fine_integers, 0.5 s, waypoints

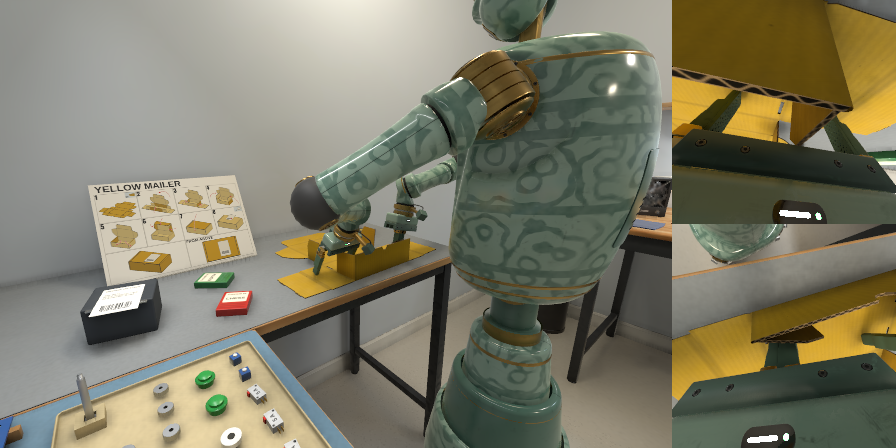R 358 -71 32, 4 23 -97, 18 95 24, 0. L 465 118 18, 44 -9 -90, 19 98 0, 110. Base. Camera -108 780 374, 62 -74 -25, -77 -64 -1
35764,-7111,3183,2887,30835,3704,0,46526,11776,1787,2570,26692,-613,10978,0,0,0

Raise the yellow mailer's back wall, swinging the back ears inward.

40674,-12156,4464,2921,30904,1955,1400,46199,11847,685,2574,26680,-606,11000,1,-3,-4
